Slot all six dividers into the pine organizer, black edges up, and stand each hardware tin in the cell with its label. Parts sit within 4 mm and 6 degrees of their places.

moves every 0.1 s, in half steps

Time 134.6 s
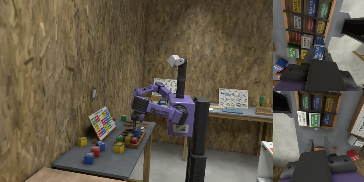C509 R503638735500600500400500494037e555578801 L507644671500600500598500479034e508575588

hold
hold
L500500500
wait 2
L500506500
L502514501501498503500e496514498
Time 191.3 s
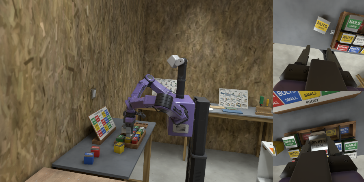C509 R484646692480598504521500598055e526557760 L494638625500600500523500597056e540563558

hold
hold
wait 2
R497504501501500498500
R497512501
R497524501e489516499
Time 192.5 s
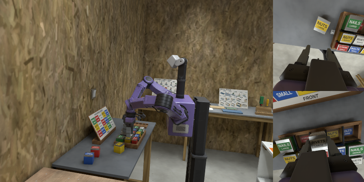C509 R483654692480598504521500598055e523561758 L494638625500600500523500597056e540563558

R500524500
R500516500
R500508500
hold
hold
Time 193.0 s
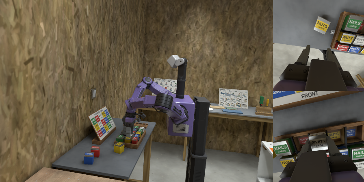C509 R483657692480598504521500598055e522563757 L494638625500600500523500597056e540563558

R502502501500500500510 L478506494500498500519
R502498501500500500509 L453512487500494500500
R500480500e505496509 L416522476500488500500e465506519
R499458502 L387530468500484500500e451510528
R501444516499500497500 L364536459500482500500e439516535
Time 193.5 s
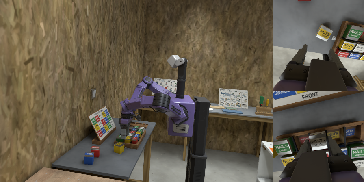C509 R483655692480598504521500598064e523562758 L484640622501600500519500598075e536563560

R503442539 L353538456499480502500e433520543
R506442576498500495500 L346540455499480502500e428526550
R509442611499500493500 L346540455499480502500e426530558
R511444638498500490500 L353538459499480502500e427536560
R515448654498500490500 L364534464498482504500e433540561
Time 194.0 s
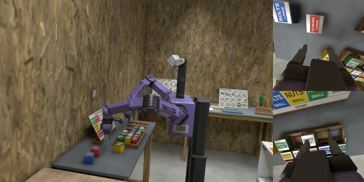C509 R484643707483598503521500598064e533559773 L455648614502600500505500600075e521568571

R518450662499500488500 L390528470500484504500
R519450664499500488500 L418522476
R518450666499500488500e605538597 L450512485
R517450663499500488500e601548586
R516450665501500489500e594552572 L490500497499498502500
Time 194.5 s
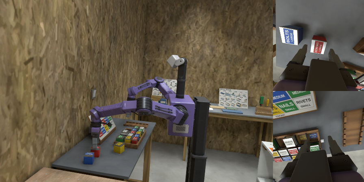C509 R487633738489599501521501598064e553565795 L439652610501600500499500600075e513574578

R516450665501500489500e588550558
R516450665501500489500e578550546
R517450663499500488500e567548536 L500500500
R517452659499500488500
R516456647501500489500
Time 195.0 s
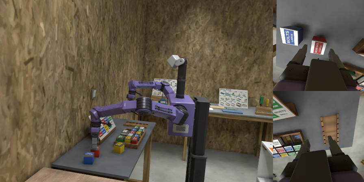C509 R490623770496600499520501598064e569575804 L439652610500600500498500600075e513574579

R513464621
R510474591502502492500
R505484555
hold
hold
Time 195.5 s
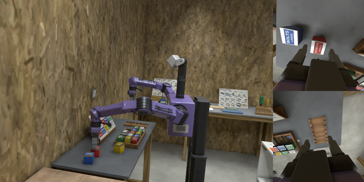C509 R492618786500600499521501598064e572578806 L439652610500600500498500600075e513574579

hold
hold
L501524498
L501544498
L504548497
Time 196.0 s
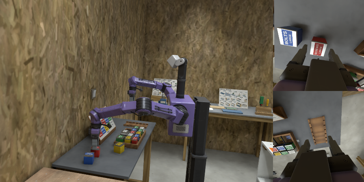C509 R492618787500600500521500598064e572578805 L439656610500600500498500600075e513575579

L501536498
hold
L502510501500500500471
hold
hold
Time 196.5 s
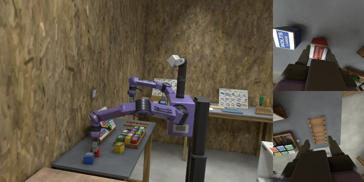C509 R492618787500600500521500598064e572578805 L439660609500600500498500600054e512577579

L500502500
L500498500
L500476500
L500446500
L502400505500504500500e520464492
L507366512500510500500
L522358537500528500500
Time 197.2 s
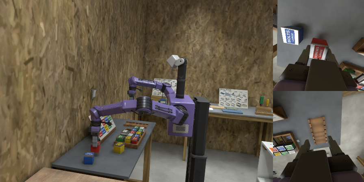C509 R492618787500600500521500598064e572578805 L439648610500600500500500600054e514572578

L539368563500548500500
L559404595500574500500e519458502
L572440619500590500500e511474505
L583470633500602500500e499488511
L587488639500608500500
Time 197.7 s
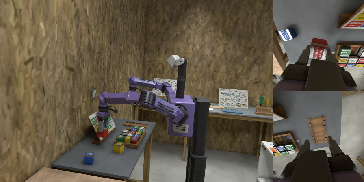C509 R492618787500600500521500598064e572578805 L450630627500600500544500590054e518564579

L587494642501610498500
L587498643501610498500
L587498643501610498500e473504547
L587500643500610500500e470510554
L587510642502608501500
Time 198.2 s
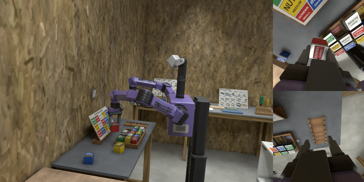C509 R492618787500600500521500598064e572578805 L467630655500600499593500536054e514564587

L585526634502604501500
L571554611503586499500
L553578583501564498500e465546550
L531584550501538498500e471548533
L516576523500520500500e479544516
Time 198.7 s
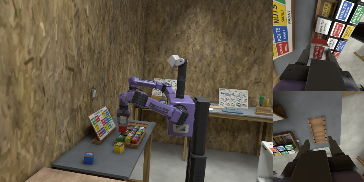C509 R492618787500600500521500598064e572578805 L479638675500600499599500484054e507570598

L505550507
L502528501
hold
hold
hold
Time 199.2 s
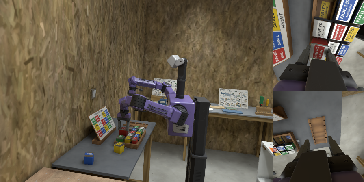C509 R492618787500600500521500598064e572578805 L480647677500600500598500479054e506573599

hold
L498504499501500498500
L498510499500498496500
L498520499499498493500
L496530500497500492500
L497536501497500492500
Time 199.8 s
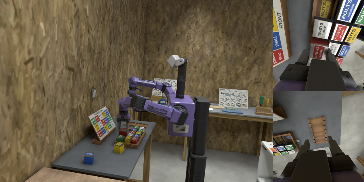C509 R492618787500600500521500598064e572578805 L480649677503600499598497479054e505575600

L497536501498500495508
L500532500
L501530498500500500500
L501522498
L501516498
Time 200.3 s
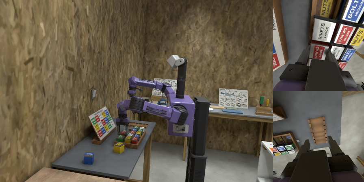C509 R492618787500600500521500598064e572578805 L479656677505600498598494479055e504578601

L500510500
hold
hold
hold
L502500501500500500510
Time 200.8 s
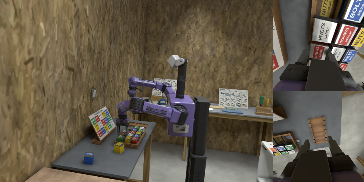C509 R492618787500600500521500598064e572578805 L479657677505600498598495479055e504579602

hold
L502496501
L503490499
L503478499e503494495
L501470498500500500492e503492493
